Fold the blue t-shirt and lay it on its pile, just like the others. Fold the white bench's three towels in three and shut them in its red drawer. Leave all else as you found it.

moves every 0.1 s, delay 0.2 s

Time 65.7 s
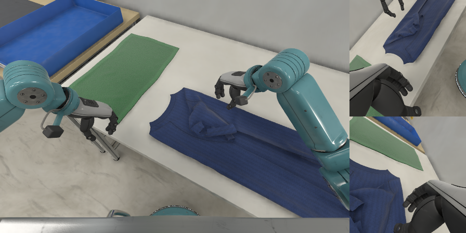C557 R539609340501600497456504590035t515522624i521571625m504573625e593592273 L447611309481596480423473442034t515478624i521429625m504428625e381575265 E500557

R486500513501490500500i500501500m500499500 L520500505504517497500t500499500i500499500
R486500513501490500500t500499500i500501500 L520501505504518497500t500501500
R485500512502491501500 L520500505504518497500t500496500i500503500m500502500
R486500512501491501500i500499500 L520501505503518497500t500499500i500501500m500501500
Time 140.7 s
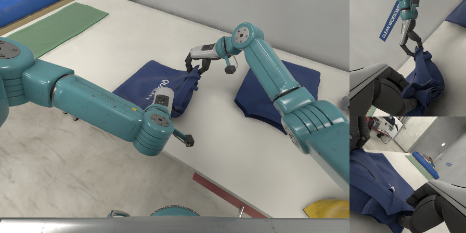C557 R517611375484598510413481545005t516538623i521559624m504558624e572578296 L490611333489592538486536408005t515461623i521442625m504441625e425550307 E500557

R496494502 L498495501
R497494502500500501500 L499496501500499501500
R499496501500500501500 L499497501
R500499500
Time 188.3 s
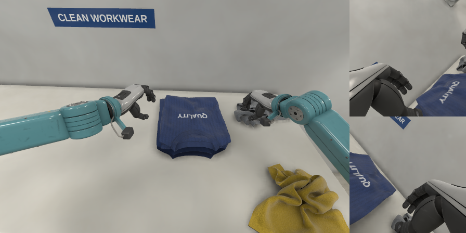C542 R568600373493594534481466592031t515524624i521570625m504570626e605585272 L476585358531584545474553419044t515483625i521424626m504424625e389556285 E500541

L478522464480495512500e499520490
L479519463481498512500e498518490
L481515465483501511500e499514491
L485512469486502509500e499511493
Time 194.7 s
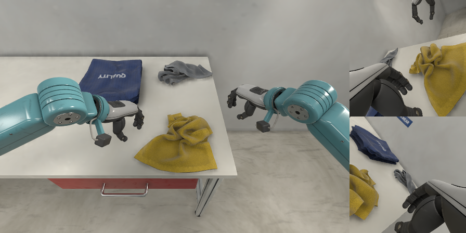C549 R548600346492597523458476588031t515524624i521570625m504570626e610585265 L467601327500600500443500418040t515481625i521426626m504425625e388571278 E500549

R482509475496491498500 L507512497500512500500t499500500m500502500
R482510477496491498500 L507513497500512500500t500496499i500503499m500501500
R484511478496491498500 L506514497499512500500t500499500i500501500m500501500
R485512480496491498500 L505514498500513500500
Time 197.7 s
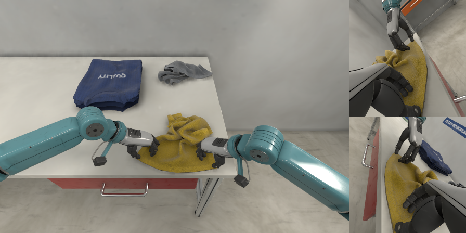C549 R527631318500600500423499564030t515524624i521570625m504570625e604593261 L473631324500600500405500469030t515476624i521431625m504430625e392579276 E500549

Ri500496499m500497500 Li500505499m500503500
Rt500504499i500497499 Lt500496499
Rm500498500 Li500502500m500502500
Rt500503500i500497500m500498500 Lt500497500i500502500m500502500
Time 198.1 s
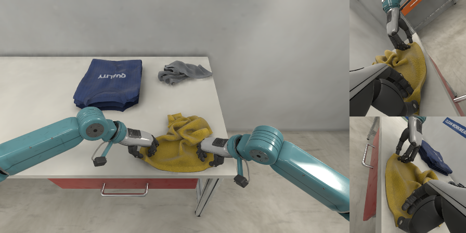C549 R527631318500600500423499564013t516536622i521562624m504565624e604593260 L473631324500600500405500469013t516465622i521439624m504435624e392579276 E500549

Li500503500m500502500
Rt500502500m500498500 Lt500498500m500502500
Rt500502500i500498500m500498500 Lt500497500i500503500m500502500
Rt500502500i500497500m500498500 Lm500502500
Rt500503499m500498500 Li500503499m500502500
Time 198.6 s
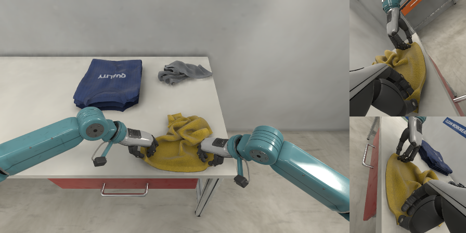C549 R527631318500600500423499564008t516538622i521560624m504562624e604593260 L473631324500600500405500469009t516463622i521441624m504437624e392579276 E500549

Ri500497499m500498500 Lt500497499i500503499m500503500
Rt500503499m500498500 Li500503499
Lt500497499
Rt500501500 Lt500497499i499503499
hold
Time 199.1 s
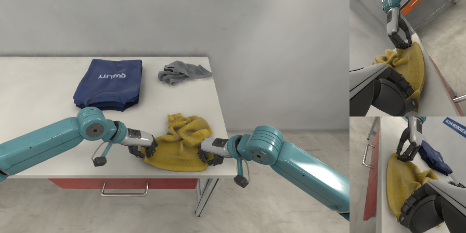C549 R527631318500600500423500564003t516541621i521557623m504560624e604593260 L473631324500600500405500469006t516462622i521442624m504440624e392579276 E500549

Rt500501500i500499500m500499500
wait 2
Rt500501500i500498500
Rm500499500
Rt500502500
hold
R500497500i499498499m500499500 L500497500500499500500
R500493501t500502499 L500493501500497500500
R500491502m500498500 L500490501500496500500i500504500m500501500
R500489502i500498500m500499500 L500489501500495500500
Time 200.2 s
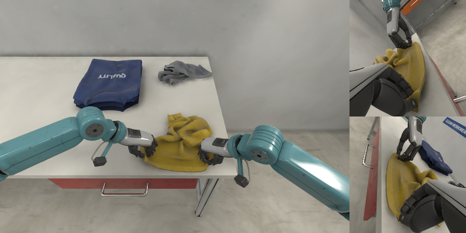C549 R527630318500600500423500564000t516542622i521556624m504558624e604593260 L473630324500600500405500468006t516462622i520442624m504440624e392579276 E500549

R500488502 L500488500500495500500t500496499
R500487501t499493503i501505502m500501501 L500487501500495500500i500504499m500501500
R500486502t499494503i501502502 L500486501500494500500t500495499m500502500
R501484503t500497502i500502501 L500484501500493500500
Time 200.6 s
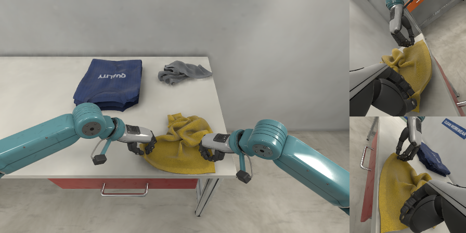C549 R528626318500600500423500564000t516542621i521555624m504557624e604592262 L473626324500600500408500461005t516462622i521443625m504441624e391578276 E500549

R501482503t500499501m500499501 L500482501500493500500i500504499e497492503
R500480504501500500500t500501500m500501500 L500480501501493500500t501494498i500505498m500502499
R500480504502501500500t500504499i500497500m500499500 L500481501502494500500
R500488502t500501500i500501500 L500488500502497500500
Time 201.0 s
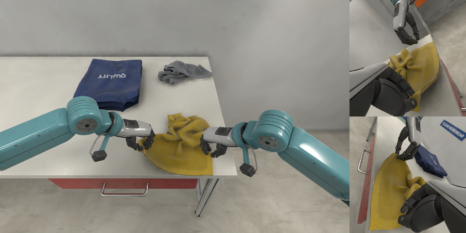C549 R528618320500600501423499564005t515538624i521557625m504557625e604589266 L473617325500600501413501451004t515461623i521443625m504442625e390575277 E500549

R500496501501500500500t500503499i500499500m500498500 L500496500501499500500
R500500500t500499500i500499500
Rt500501500m500500499
R500500500t500505499i500496499m500499500 L500500500
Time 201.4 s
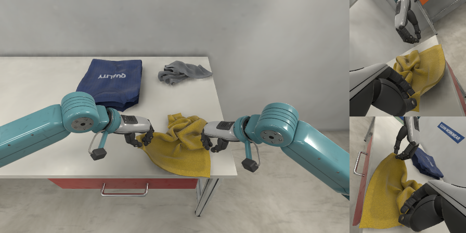C549 R528614321500600503424498565001t515540624i521556625m504556625e604589267 L473614325500600502414501449004t515461623i521443625m504442624e389574277 E500549

R500499500t501509497i500495498m500498499 L500499500
R500495500i500495498e500495500 L500495500e501498498
R500487500t500495502i500501501m500500501e500487499 L500487500e503493496
R500480500t500494502e499480498 L500480499e504487494
R500475500i500501501e499476498 L500474499501500500500e504483495
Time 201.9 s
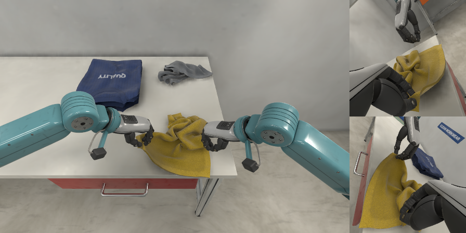C549 R528614321500600502424498565000t515544622i521554624m504554624e604587267 L473614325500600502414501449004t515461623i521443625m504442624e390574277 E500549

R500474500e499475499 L500474500e504481496
R500476500e499476498 L500476501e504481496
R500478500e499477497 L500478500e504481496
R500479500e499477497 L500479500e504481496
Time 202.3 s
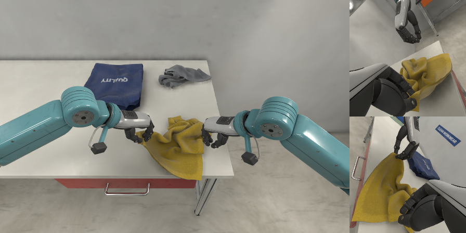C549 R528612324500600503424498565002t515538624i521555626m504555626e604587270 L473612328500600503414502449004t515461623i521443625m504442624e391576278 E500549

R500479500e499477497 L500480500e504482496
R499480500e499478497 L500480500e504482496
R499484500e499479496 L500483500e504483495
R500490500e499483495 L500490500e504488495
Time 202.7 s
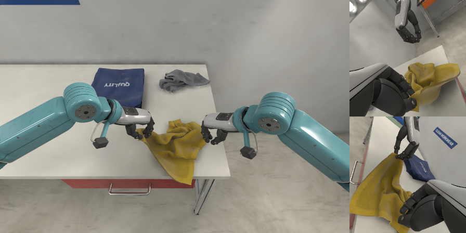C549 R528612327500600503424498565002t515538624i521555626m504555626e603587272 L473612331500600503414502449004t515461623i521443625m504442624e393577279 E500549

L500497500499500500500e503496497
L500501500
R500501501 L500500501500500500500
hold
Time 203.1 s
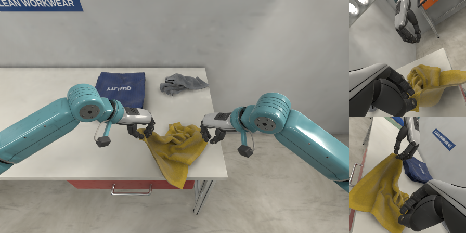C549 R528615329500600502424498565002t515538624i521555626m504555626e603587273 L473615333500600502414501449004t515461623i521443625m504442624e394580280 E500549

hold
hold
E500497
E500491
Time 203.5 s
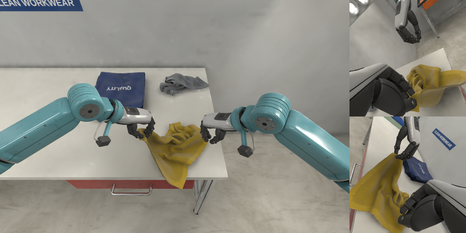C549 R528615329500600503424498565002t515538624i521555626m504555626e603587273 L473615333500600503414502449004t515461623i521443625m504442624e394580280 E500549

E500486
hold
hold
hold
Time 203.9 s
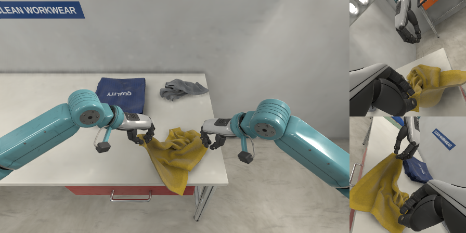C547 R528615328500600503424498565002t515538624i521555626m504555626e603588272 L473615333500600503414502449004t515461623i521443625m504442624e394580279 E500547

hold
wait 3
R500500497501500501500m500501500
R501501495501500502500t500499500i500501500
R501501494501500502500
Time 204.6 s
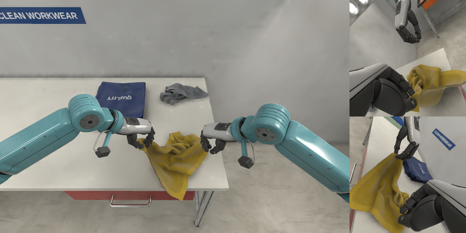C546 R528616328500600503424498565002t515538624i521555626m504555626e603588272 L473616332500600503414502449004t515461623i521443625m504442624e394580279 E500546

R501501494502499502500m500501500
R500502493502499502500t500499500i500501500
R500502492502499503500t500499500i500501500m500501500
R501503492502500503500t500499500i500501500m500501500
